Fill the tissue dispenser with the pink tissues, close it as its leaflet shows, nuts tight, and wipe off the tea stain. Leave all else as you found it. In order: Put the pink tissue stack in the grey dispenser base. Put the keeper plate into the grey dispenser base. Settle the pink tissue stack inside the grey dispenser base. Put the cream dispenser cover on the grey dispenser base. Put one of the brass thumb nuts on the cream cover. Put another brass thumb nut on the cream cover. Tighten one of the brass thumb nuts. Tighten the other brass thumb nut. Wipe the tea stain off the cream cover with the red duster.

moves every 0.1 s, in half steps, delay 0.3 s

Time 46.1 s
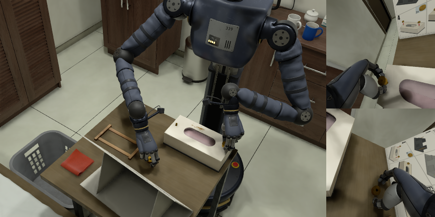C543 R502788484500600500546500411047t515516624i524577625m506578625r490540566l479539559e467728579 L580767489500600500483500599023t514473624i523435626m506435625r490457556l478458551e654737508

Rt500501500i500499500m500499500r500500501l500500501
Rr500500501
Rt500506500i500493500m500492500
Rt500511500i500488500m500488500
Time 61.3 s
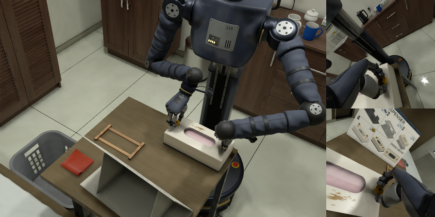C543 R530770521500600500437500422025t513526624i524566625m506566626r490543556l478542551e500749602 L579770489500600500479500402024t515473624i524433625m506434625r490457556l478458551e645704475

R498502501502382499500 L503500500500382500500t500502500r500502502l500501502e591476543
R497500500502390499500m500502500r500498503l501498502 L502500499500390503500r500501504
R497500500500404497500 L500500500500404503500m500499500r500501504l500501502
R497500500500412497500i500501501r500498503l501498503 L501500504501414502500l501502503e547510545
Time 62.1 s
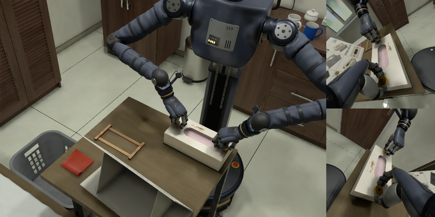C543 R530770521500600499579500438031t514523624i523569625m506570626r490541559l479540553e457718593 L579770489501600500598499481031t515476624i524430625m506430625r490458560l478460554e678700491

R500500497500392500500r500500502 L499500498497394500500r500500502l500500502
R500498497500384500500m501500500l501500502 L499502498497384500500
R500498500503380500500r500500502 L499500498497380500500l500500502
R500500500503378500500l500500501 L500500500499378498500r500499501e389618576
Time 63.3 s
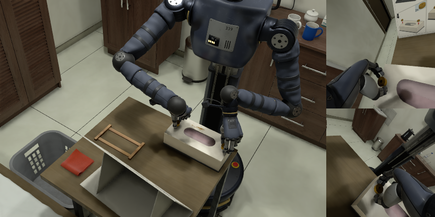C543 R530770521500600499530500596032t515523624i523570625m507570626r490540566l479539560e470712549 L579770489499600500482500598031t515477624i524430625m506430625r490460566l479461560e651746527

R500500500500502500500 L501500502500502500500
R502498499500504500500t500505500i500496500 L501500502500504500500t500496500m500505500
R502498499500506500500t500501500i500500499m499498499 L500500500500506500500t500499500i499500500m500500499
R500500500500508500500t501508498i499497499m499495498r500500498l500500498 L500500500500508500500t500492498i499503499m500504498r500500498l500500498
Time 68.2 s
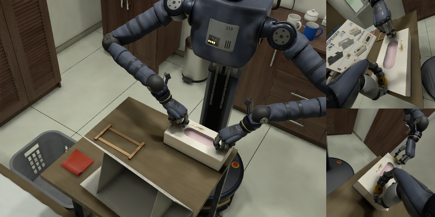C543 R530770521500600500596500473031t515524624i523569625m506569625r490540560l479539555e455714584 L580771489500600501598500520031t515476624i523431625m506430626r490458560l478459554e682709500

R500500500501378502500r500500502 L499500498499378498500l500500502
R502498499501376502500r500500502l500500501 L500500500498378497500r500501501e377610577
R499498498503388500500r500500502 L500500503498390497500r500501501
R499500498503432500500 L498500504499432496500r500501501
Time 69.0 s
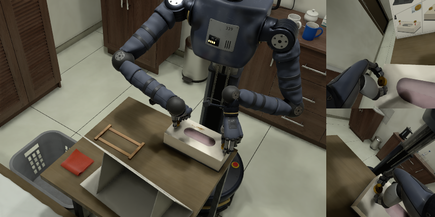C543 R530770521501600500531500595032t515524624i523570625m507570625r490540566l478539560e470711548 L579771489499600500484500599032t515476624i523430625m506430626r490459565l479461559e652746528

R497500500500502500500 L500500500500502500500
R497500500500504500500i500496500m500495500 L500500500500504500500i500504500
R500500500500506500500t500503499i500499500m500498499 L501500502500506500500t500499500i500499500m501500500
R500500500500508500500t501510497i500496499m499495498r500501498l501500498 L500500500500508500500t500493498i500502499m500503499r500500499l500500499
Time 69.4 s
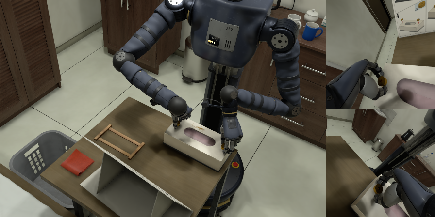C543 R530770521500600500529500596030t515525624i523570625m507569625r490540566l478539560e470711548 L579771489500600500483500599030t515476624i523431625m506431626r490460566l479461559e651746528

R499500498500518500500t502517495i499492498m499492497r500500497 L500500500500518500500t501486497i500505499m500506498r500500497l501500497
R500500500500558500500t502517494m499491496r500500497l501501497 L499500498500558500500t501490498i500504499m500505498e567460463
R500500500500598500500t502518495i499490498m500489496r500500497 L499500498500598500500r500500497l501499497
R500500500500616500500i499490497r500500497l501500498e448506593 L500500500501616502500t501488497i499503499m500505498r500500497l501499497
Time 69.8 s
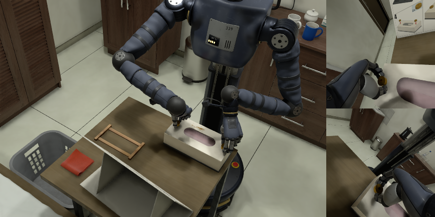C543 R530770521500600500534500594024t515528624i524568625m506567625r490540565l479539559e470711549 L579771489500600500487500599025t515474624i523433625m506434625r490460566l479461559e652746528

R500500500500618500500r500500497l500500498 L500500500501620502500t500485496i499504499
R500500500499612498500t502517495i498493498m500492497r500500497l500500498 L500500500501614502500t500484495i499505499m500506498r500500497l500500498
R500500500499604498500t501516495i498494498l500500498 L500498500502604503500t500483495i499506499m500507498l500500498
R500500500499596498500t501514496m500494498r500501497l500501498 L502498499502596503500t500481494i499508498m500509497r500499497
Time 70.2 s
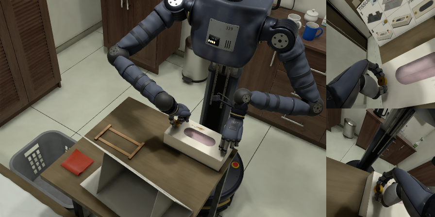C543 R530770521500600500582500557021t515529624i524566625m506565625r490540562l479540556e462713562 L579771489501600500546500589023t516473624i523435624m506436624r490460562l479460555e671732517

R502500499499588498500i499495499l500501498e496516576 L500498497502588503500t500482495l500499498
R502500499500584500500t501513496l500501498 L499498498501584502500e486448443
R502500499500584500500r500501499e518532562 L499498498501586502500r499499499e472450438
R502500499500588500500l500501499 L500500497501588502500
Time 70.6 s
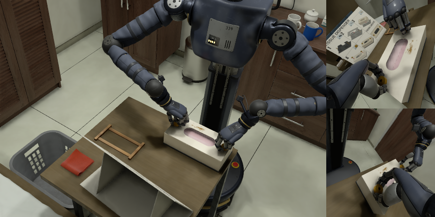C543 R530770521500600500598500483022t515529624i524566625m506565625r490540558l479540553e455713582 L580771490501600500596499529022t516472624i523435625m506435625r491460559l479460553e681711503

R502500499500592500500 L500500497501590502500t500484495i499507498m499508497r499499499l500499499
R503502498498602501500t502514496r499501499 L499500498501602502500
R503502498500614503500 L499500498502616499500t499486496i499507498m500507497r500498499
R502500496501620502500 L499500498502622499500e401518450
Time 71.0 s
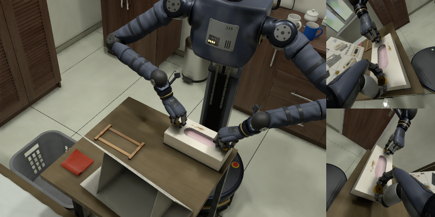C543 R530770521500600500569500428022t514528624i524565625m507565625r490541557l478541551e458720596 L580771489501600499594499467022t516472624i523435625m506436625r490459557l479459551e677702491

R502500496500622500500 L499500498502622499500t499485496
R502500496500622503500 L499498498500622500500
R503500498500614503500t505516496i499497499m500495498r500501500 L499498498500614500500m500508497
R503500498501572502500e591532470 L499500498500572497500
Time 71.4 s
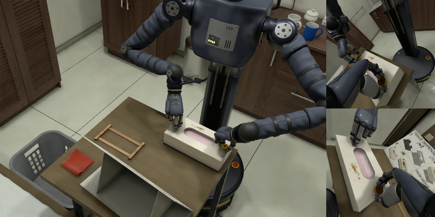C543 R530770521501600500495500400022t513527624i524565625m507565625r490542556l478542551e476737604 L580771489500600500541500409022t516472624i523435625m506436625r490457556l478458550e661706482

hold
R500500497501504502500 L497498500
L499498498500502500500
R502500496
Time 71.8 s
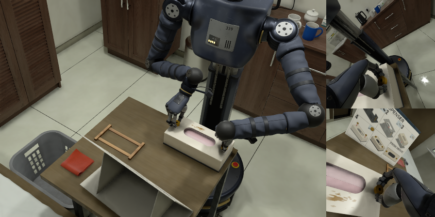C543 R530770521501600499428500431022t513528624i523565625m507565625r490543556l478542551e503750601 L580771489499600500468500405022t516472624i523435625m506435625r490457556l478458550e643707476

Lt499486496
R499500498500500500500
hold
hold
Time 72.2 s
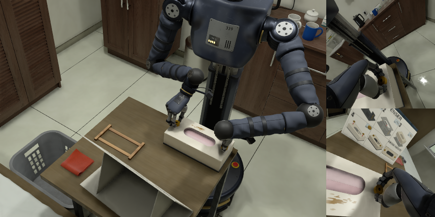C543 R530770521500600499427500432022t514528624i523565625m507565625r490543556l478542551e504750601 L580771489500600500466500406022t516472624i523435625m506435625r490457556l478458550e643708475

hold
R502500496504490502500t503514497m499496499 L499500498500492500500t499489497i500506499m499506498
R502500496504474502500t501506499i500498500m500498500 L499500498500476500500t500495499i500502499m500503499
R501500494503436500500t500499500i500501500m500501500 L498500501500438500500t500501500i500499500m500499500
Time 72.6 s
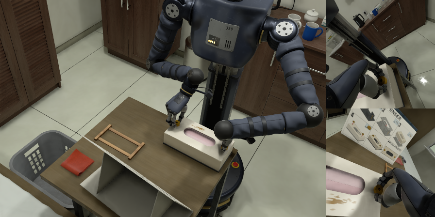C543 R530770521501600498426499432022t515528624i523565625m507565625r490543556l478542551e504750601 L580771489500600500466500406022t516472624i523435625m506435625r490457556l478458550e643708476

R502502496502400499500t500498500i500502500m501502500e375448521 L498500501500400500500t501502500i499498500m500498500
R500502500500382500500t499498500i500504500m500504500 L500500500500382500500t501503500i499497500m500497500
R497502502500378500500m500503500 L502500499500380500500
R500502503502380499500t499500499 L502500499500382500500i500499500e596476542
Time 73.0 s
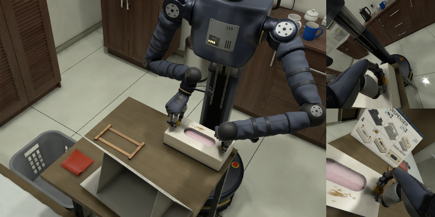C543 R530770521500600500444500417024t515526625i523565625m506565625r490543556l478542551e497748602 L579771489500600500488500401024t515473624i524434625m506434625r490457556l478458550e648708477

R498502501502384499500 L503500500500386500500t500501500m500498500r500501502l500500502
R497500500502392499500 L501500502501394502500t499501500r500502506l500501503
R497500500502400499500 L500500503500402503500i500499500r500501504l501502506e558502549
R497500500502406499500m500501500r500499502l500499501 L500500503498408501500r500503504l500501503e545532561
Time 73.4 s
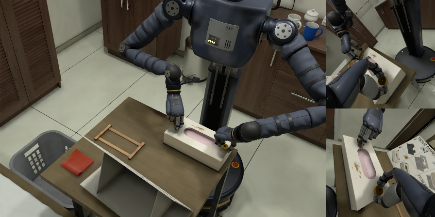C543 R530770521499600500527500404030t515523625i523568625m507569625r490543556l478542551e468731602 L579771489501600500568499427029t516475624i523431625m506432625r490457556l478458550e668705486

R497500500502410499500 L501500504498412501500r500502504l501502503e531548567
R500498500502412499500i500501500r500499503l500500502 L501502502500412500500l501501503
R500500500502406499500t500500501r500499504l501500503 L500502500499406498500
R500500500502394499500l501499502 L498500501497396500500r500500502l500500502
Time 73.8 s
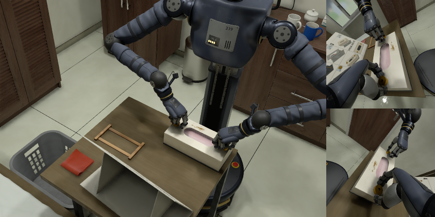C543 R530771521499600500585501448030t515523624i523568625m507569625r490543556l478542551e456716590 L579771489501600500600499492031t515476624i523430625m506430625r490459561l478460555e680706496

R500500500502384499500i500501500r500500504l501497504 L499500498497386500500r500499501
R500498500503378500500r500501503l501498503 L500500497499380498500r500499501l500500501
R500498500503376500500r500500502l501499503 L500500500499378498500
R500498500503378500500r500500502 L500500503498378497500
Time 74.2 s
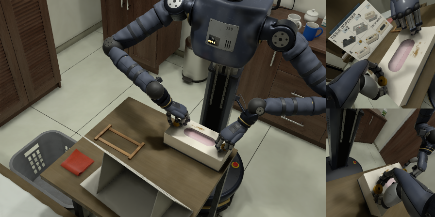C543 R530771521499600499599501515031t515523624i523569625m507570625r490541561l478541554e457714574 L579771489500600501581499558031t515476624i523430625m506430625r490461565l479461558e680719509

R500498500503400500500l500500502 L500500503499402496500
R499498498503446500500 L498500504500448497500
Rr500499501 L500500503
L501500502499498498500
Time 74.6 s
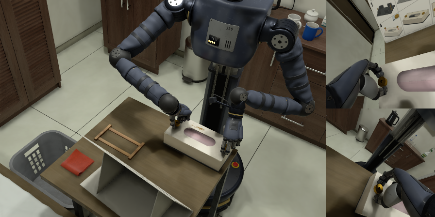C543 R530771521500600499551501586032t515523625i523570625m507570625r490541564l479539558e467713554 L579771489499600500506500600032t515477624i523430625m506430625r490460566l479461559e659743527

Rr500499501
hold
hold
hold
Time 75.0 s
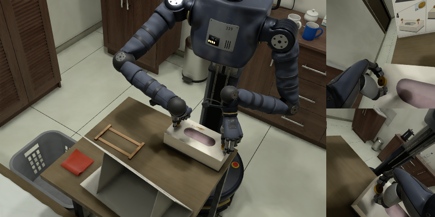C543 R530770520501600500530500596032t515523625i523570625m507570625r490540566l479539559e471712549 L579771489499600500483500598032t515477624i523430625m506430625r490460566l479461559e651747531

R500500503
hold
hold
hold
Rt500506500i500496500m500495500 Lt500495500i501504500m500505500
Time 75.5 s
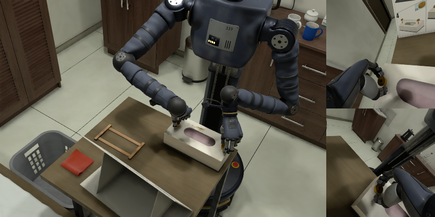C543 R530770521500600500530500596032t515523625i523570625m507570625r490540566l479539559e471712549 L579771489500600500483500599032t515477624i523430625m506430625r490460566l479461559e650747531

L499500498500502500500
R500500500500504500500i500496500 L499500498500504500500i500504500m500505500
R500500500500506500500t500502499i501500500m500499499 L500500500500506500500i499500500m500501499
R500500500500508500500t501508497i500497499m499496498r500500498l500501499 L500500500500508500500t501490497i499503499m500504498r500500498l500499499
R500500500500518500500t502514495i499495498m499493497r500500497l501500497 L500500500500518500500t502483495i499506498m500507497r500500497l501500497
R500500500500558500500t502517495i498493498m499492497l501501497 L502500499500558500500t502481494i499507498m500508497l501500497
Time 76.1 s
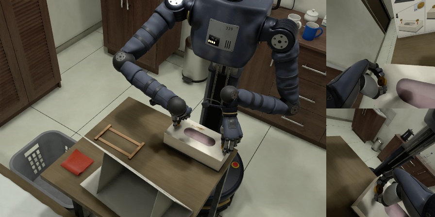C543 R530770521500600500531500595024t515528625i524567625m507567626r490540566l479539559e470712549 L579771489500600500484500599025t515474624i524434625m506434625r490460566l479461559e651747531

R500500500500598500500t503518495i499492498m500492497r500500497 L500500497500598500500i499507499m499509497r500500497l501499497e611426434
R500500500500616500500r500500497l501500498 L500498497500618500500t500482495r500500497l501500498
R500500500500620500500i499492498l500500498e450502602 L500500497501620502500l500500498
R500500500500616500500r500500497l500500498 L502500499500616503500i500505498r500500497l500500498
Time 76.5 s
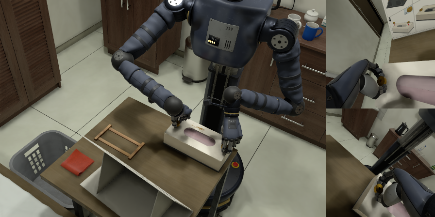C543 R530771521500600500550500586021t514530624i524567625m506565625r490540563l479539557e468713553 L579771489500600500505500600021t516472624i523436624m506435625r490460563l479461557e658744528

R500500500499612498500t502517495m500494498l500500498 L503500498500612503500t499484495i500503498m501506498l500500498
R501500502497602500500t502516495i499493498r500501497l500501498 L502500496501602502500t498486496i500503499m501505498r500499497l500499498
R501500502497592500500 L501498494502592503500l500499498
R502500499499588498500t502515495r500501498l500501498 L499498496502588503500t498486496m500506498
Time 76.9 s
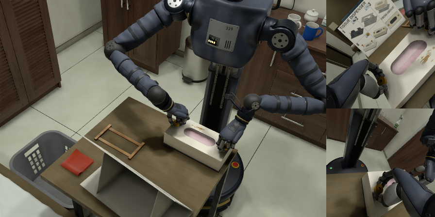C543 R530771521499600501598501518021t515530624i524566625m506565624r490540560l479540554e458714573 L579771490501600500580499561020t517472624i523437625m505436624r490460560l479460554e679722511

R502500499500586500500t502515496r500501498 L499500496501586502500r499499499l500499499
R502500499500584500500l500501499 L498498494501586502500t497486496
R503500498498590501500r499501499 L498500494501590502500
R503500498498602501500 L498500497501604502500t497487497r500498499
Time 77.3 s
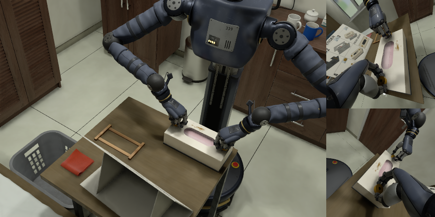C543 R530771521500600500586500449021t514529624i524566625m506565624r490541558l479541552e455715590 L580771490501600500600499494021t517472624i524436625m506435625r490459557l479459552e680708498

R503500498498614501500 L498500497501616502500e412516449
R502500496498622501500t504515496i499495499m500495499r500501500 L496500495501622502500
R502500496500624503500 L495500496500622500500t497489497i499503499m500505498
R502500496500622503500t505515496i499496499m500496499 L496500498500622500500t496490497e396498457
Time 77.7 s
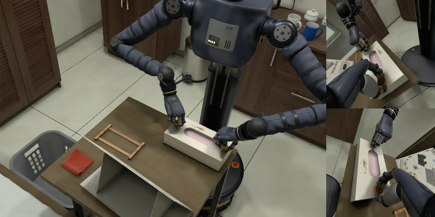C543 R530771521500600500535500406021t513529624i524565624m506565624r490542556l478541551e463727600 L580771490501600500573499432021t516471624i524436625m506435625r490458556l478459551e670709489

R502500496501606502500t505514496m500497499 L496500498502608499500t496491497
R500500497501562502500t505513496i499497499 L496498498502564499500
Rt505513497 Lt497490497
R500500497500504503500 Lt498488497i500505499m500507498
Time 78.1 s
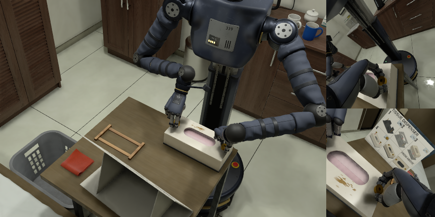C543 R530771521501600500448500414021t513528624i524565625m506564625r490542556l478542551e492746602 L580771489499600499493499400021t516472624i523436625m507435625r490457556l478459551e650711479

Rt504515496i499495499 Lt498487496m499508497
hold
R499500498500500500500 Lt498486496i499506498m499509497
Lm500509497
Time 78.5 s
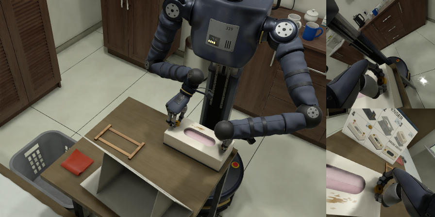C543 R530771521500600500427500432022t514528624i523566625m506565625r490542556l478542551e502750599 L580771489500600500466500406022t515471624i523435625m507434625r490457556l478459551e643710477

hold
hold
R500500497501490502500t503511497i499496499m500497499 L496498501500492500500t499490497i499504499m500507498
R501500494501474502500t501504500i500499500m500499500 L496498501500476500500t500496499i500501499m500502499
R501500494500436500500t500499500i500501500m500501500 L496500501500438500500t500501500i500499500m500499500
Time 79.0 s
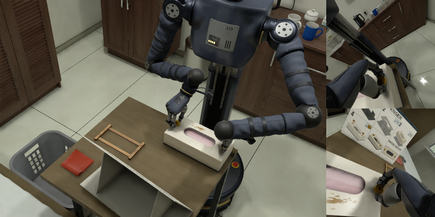C543 R530771522500600499426500432021t514529624i523566625m506565625r490542556l478542551e502750600 L580771489500600500466500406021t515471624i524436625m506434625r490457556l478459551e643710477

R499500496502400499500t500498500i500502500m500503500e375446521 L496500501498402501500t500502500i500498500m500498500
R500502500503382500500t500498499i500504500m500503500 L497500500498384501500t500503500i500497500m500497500
R498500501500378500500i500502500 L499500498500380500500
R498498501499378498500 L502500499501380502500
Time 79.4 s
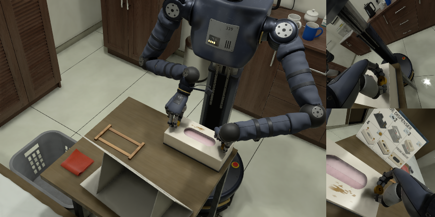C543 R530771521500600500452500412025t515526625i523566625m506566625r490542556l478542551e495748601 L580771489501600500498500400024t515472624i524434625m507432625r490457556l478459551e648711478

R498500501500382497500i500499500m500501500 L503500500500384503500e589470543
R497498500500392497500t500499500i501500500m500501500r500498502l500499502 L503500500498392501500e573476542
R496498498499400498500m500501500r500499504l500499504 L501498502501400502500r500501501l500500501e555510558
R498498497499404498500i500501500m500501500r500499504 L500500503501406502500t500501500i500499501r500503503e542540574
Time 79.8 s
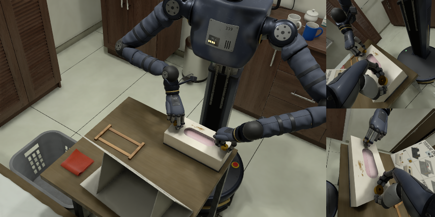C543 R530771521499600500538500407029t515524624i523569625m506568625r490542556l478542551e467730601 L579771489501600500576499435029t515475624i524432625m507430625r490457556l478459551e668709488

R499500498502406499500r500500504l501499504 L501502502498408501500r500503504l501503503
R500500500502406499500r500499505l501498503 L500500500497408500500e512552564
R500500500502398499500l501499503 L498500501499402498500i499500500l501502503
R499500498502386499500r500500502 L498502501499390498500r500500502
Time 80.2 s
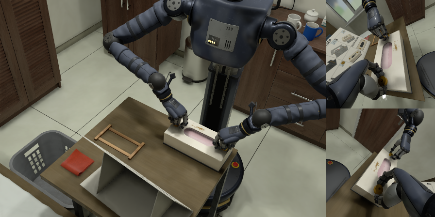C543 R530771521499600500590500456031t515524624i524569625m506569625r490541560l478540555e455715590 L579771489500600501600500503030t515475624i524431625m507430625r490459558l478459552e680710500

R500498497500380500500r500500502l500500502 L499500498497380500500i500499500l500500502
R502498499499378498500 L500500497498376497500r500500502
R501498502502376499500 L502500499498378497500r500500502l500500502
R500498500503378500500 L500500500498380497500r500500502e360586580
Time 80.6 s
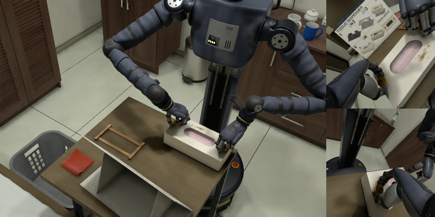C543 R530771521499600500595501531031t515524624i524569625m506570625r490540565l479539558e457713572 L579771489499600501571500571030t515476624i524431625m507430625r490460561l479461555e679725515

R499498498503412500500 L500500503500414497500r500500502l501500502
R499498498501460502500 L498500504500462497500r500500502
hold
Lr500500501l500499501
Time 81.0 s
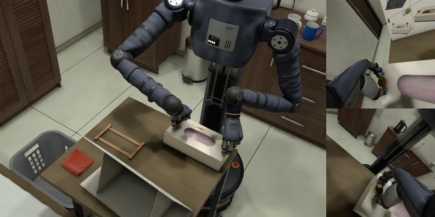C543 R530771521501600500538500592031t515524624i524569625m506570625r490540566l478539559e468711552 L579771489498600500491500600031t515476624i524430625m507430625r490460564l478462557e655747535

Rm500499500 Li500502500m500502500r500500501
Rt500504500i500496500m500495500 Lt500496500i500505500m500505500
L500500500i500505500m500505500
R502500499500502500500m500496500 L500500500500502500500t500496500
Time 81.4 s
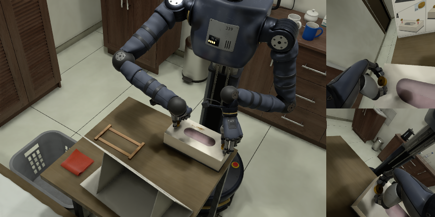C543 R530771521500600500530500595031t515524624i524569625m506570625r490540566l478539559e470711548 L579771489500600500483500599031t515476624i524430625m507430625r490460565l479461559e648749537

R502500499500504500500t500503500i500501500m500500499 L501500502500504500500t500499500
R499500498500508500500t501504500i500498500m500497499 L501500502500508500500t501493498i499504499m499505498r500499499l500500499
R499500498500512500500t501511497i499494498m500493497r500500497l501501498 L500500500500512500500t501486497i499507498m499508497r500500497l500500497
R500500500500544500500t502517495i499490497m500489496 L500500500500544500500t501485496i498508498
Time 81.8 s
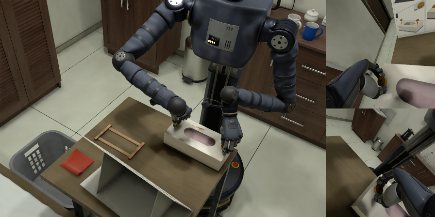C543 R530771521500600500531500595025t515527624i524567625m506567626r490540566l478539559e470711548 L579771489500600500484500599025t515474624i524435626m507433626r490460566l479461559e649749537

R500500500500588500500r500500497l501501497 L502500499500588500500t501488497i499506498r500500497l501499497e604444442
R500500500499614498500t501516495i499490498m499488496r500500497 L502500499500614500500t500488497r500500497l501499498
R502500499499620498500l500500498e449504600 L502500499500620500500t499487496m500507497r500500497l501499498
R502500499500616500500i498491498r500500497l500500498 L502500499501618502500t498486496i499506498m500508497r500500497l500500498
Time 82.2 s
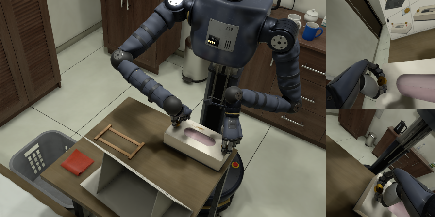C543 R530771521500600500553500585022t515530624i524566625m507566625r490540563l479540558e468712551 L579771489500600500509500600021t516472624i524437625m506435625r490460563l479461557e654747535

R499500498500612500500t501516495i498492498m500491497r500500497l500500498 L502500499502614503500r500500497l500500498
R499500498499606498500t501515495i498493498l500501498 L502498499502606503500i499506499l500500498
R502500499499596498500t500514496i499494498m500492497r500501497l500501498e496518586 L502498496501596502500r500499498l500499498
R502500499499590498500l500501498 L501500494501590502500t498487496
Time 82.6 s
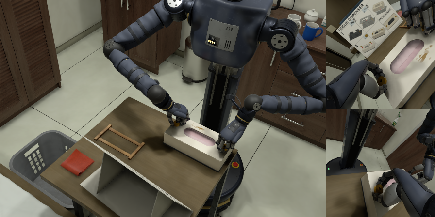C543 R530771521499600501599501514021t516529624i524565625m506565625r490540560l479540555e458713571 L579771490501600500582499557021t516472624i524437625m506435625r490460560l479460554e677727516

R502500499500592500500t500514496m499493497l500501498e517534568 L501500494501590502500
R502500499500592500500i499495499r500501499 L501500494501592502500t497488497i499504499m501507498r499499499l500499499
R500502497498596501500t501515496m500493498 L499500496501596502500t497490497m501506498
R502502496500606503500 L499500496501608502500r500499499
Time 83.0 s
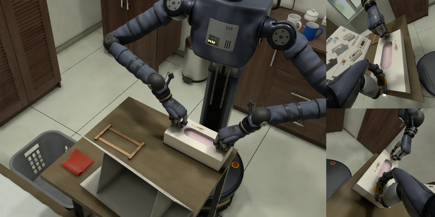C543 R530771521500600500584500445022t515528624i524565625m506565625r490541557l478541552e455716589 L580771490501600500599499489021t516472624i524437625m506435625r490459557l479459552e680711501

R502502496501616502500r499501499 L499500496501618502500t497491498i500504499m500506498r500498499
R500502497500620500500 L498500497500622500500
R500502497500622503500t502514497i499497499m499494498 L498500497500622500500t497491498
R500502497501622502500t502513497r500501500 L498500497500622500500i499503499m500505498
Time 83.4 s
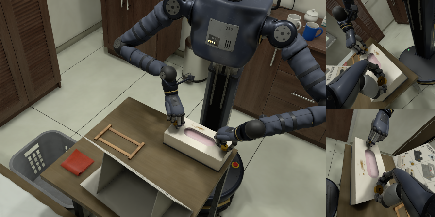C543 R530771521500600500524500403022t514528624i524564625m507565625r490542556l478542551e465728601 L580771490500600500565500424021t516472624i524437625m507435625r490458556l478458551e670712491

R502500499501608502500t502512497i499498499m500495498e638556467 L496498498502608499500t496492498i499502499
R502500499502562503500t503512497m500496498 L495498496500562497500
R502502499502520503500t503511497
Rt503512497 L497498500499504498500i499504499
